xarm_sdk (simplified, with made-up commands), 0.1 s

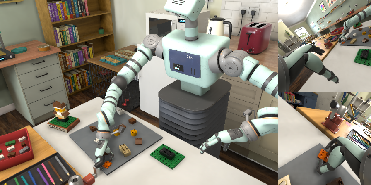R 656 -18 11, -6 29 -95, 98 21 0, 27, tips 13 12 90, 13 67 92, 5 36 62. L 465 357 200, 10 -39 -91, -82 48 -30, 81, tips 13 10 103, 18 -89 104, 3 -90 105. Base. Camera 1036 581 739, -62 -62 -48, -69 72 -5
right.set_servo_cartesian([655.8, -18.3, 10.7, 179.9, -17.4, 102.2])
right.set_gripper_position(286)
right.move_thumb(13.1, 12.0, 90.4)
right.move_index(13.3, 67.0, 91.6)
right.move_middle(5.1, 36.5, 62.3)
left.set_servo_cartesian([465.2, 357.0, 200.0, -162.0, -16.1, -125.5])
left.set_gripper_position(850)
left.move_thumb(12.7, 10.3, 103.3)
left.move_index(17.8, -89.0, 104.3)
left.move_middle(3.4, -89.5, 105.3)
base.move(0.0, 0.0, 0.0)

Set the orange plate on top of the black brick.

right.set_servo_cartesian([655.5, -19.4, 6.4, 179.8, -17.3, 102.1])
right.move_thumb(12.9, 12.2, 91.2)
right.move_index(13.3, 67.2, 91.7)
right.move_middle(5.2, 36.5, 62.5)
left.set_servo_cartesian([464.9, 357.0, 200.1, -162.0, -16.1, -125.5])
left.move_thumb(12.7, 10.2, 103.3)
left.move_middle(3.4, -89.4, 105.3)
base.move(0.1, 0.2, 0.0)
